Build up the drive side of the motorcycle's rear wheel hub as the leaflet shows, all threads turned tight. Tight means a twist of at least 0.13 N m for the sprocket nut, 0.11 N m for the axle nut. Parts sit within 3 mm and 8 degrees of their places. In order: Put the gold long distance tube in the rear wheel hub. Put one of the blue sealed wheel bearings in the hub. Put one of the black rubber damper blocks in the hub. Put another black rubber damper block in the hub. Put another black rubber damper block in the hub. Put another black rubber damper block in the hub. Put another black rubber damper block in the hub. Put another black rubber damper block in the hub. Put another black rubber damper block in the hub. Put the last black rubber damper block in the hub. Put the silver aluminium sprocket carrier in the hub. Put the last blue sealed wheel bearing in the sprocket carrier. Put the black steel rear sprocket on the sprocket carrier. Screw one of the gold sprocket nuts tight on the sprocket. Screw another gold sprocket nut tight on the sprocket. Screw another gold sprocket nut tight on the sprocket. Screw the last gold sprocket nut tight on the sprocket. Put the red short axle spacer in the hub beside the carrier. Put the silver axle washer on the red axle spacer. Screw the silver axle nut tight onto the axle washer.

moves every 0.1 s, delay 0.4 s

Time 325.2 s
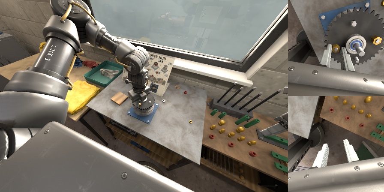C548 R619591284500600500598500518039e644508230 L494618339500600500581500559022e442515349 E522549

L490509546499455500500
L494514545500455500500
L500514542501455500500
L505514540501456501500
L511514539501456500500
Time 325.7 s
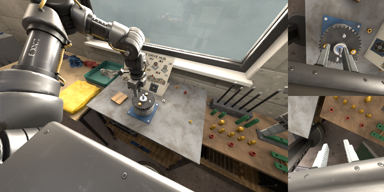C548 R619590285500600500598500518039e644508230 L490607353500600500533500594031e434512348 E522549

L515516538501455500500
L518519537501455500500
L517526532501455500500
L515534526501455500500
L512542518501455500500
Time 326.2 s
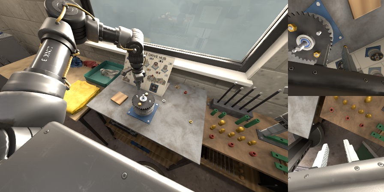C548 R619590285500600500598500518039e644508230 L492614374500600500458500591031e441522352 E522549

L507547512501458500500
L504544506501465500500
L502535502501476500500
L502521500501486500500
L500509499
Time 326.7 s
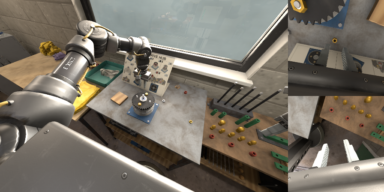C548 R619590284500600500598500518039e644508230 L499632387500600500404500530031e452540355 E522549

hold
hold
hold
hold
hold
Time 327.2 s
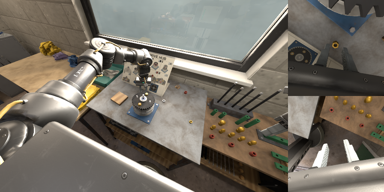C548 R619590285500600500598500518039e644508230 L499642388499600500400499506031e454548355 E522549

L501505500
L502510500
L501514500e505507500
L500514501e504506499
L500512500
L500509500
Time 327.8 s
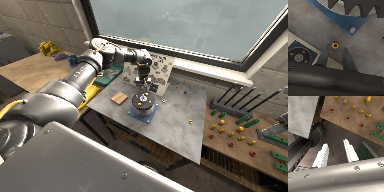C548 R619590285500600500598500518039e644508230 L499644388499600500400499506031e455549355 E522549

L501505500
hold
L500501500
L500500500500500500469
hold
